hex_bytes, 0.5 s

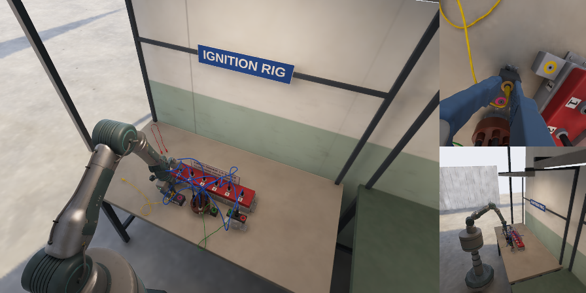R -243 1116 744, 14 99 5, 35 -10 93, 22. Base. Camera 1179, 1 71 70, 100 -2 0

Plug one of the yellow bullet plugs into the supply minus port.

7F37E880D86A9B67E4C16800800800
